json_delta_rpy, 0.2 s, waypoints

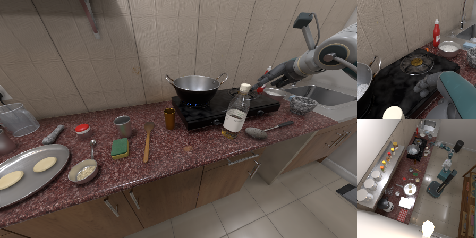R 612 -296 1140, 44 51 -74, 76 -65 0, 80, tips 15 -1 125, 23 95 126, 7 95 126, -10 40 66, -21 39 59. Base. Head 2 35. Camera 141 -1 1295, 82 3 -58, 4 -100 0

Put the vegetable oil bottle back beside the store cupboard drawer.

{"arm": {"position": {"x": -22.6, "y": -27.2, "z": 30.4}, "rotation": {"roll": 0.3, "pitch": -0.4, "yaw": -2.7}, "grip": 0.99, "thumb": {"thumb_x": 0.1, "thumb_y": -8.8, "thumb_z": -0.6}, "index": {"index_x": -0.1, "index_y": 7.0, "index_z": -0.2}, "middle": {"middle_x": 0.0, "middle_y": 9.0, "middle_z": -0.1}, "ring": {"ring_x": 0.0, "ring_y": 0.1, "ring_z": 0.2}, "little": {"little_x": 0.1, "little_y": 0.1, "little_z": 0.0}}, "base": {"forward": -0.1, "left": 0.0, "turn_left": 0.0}}
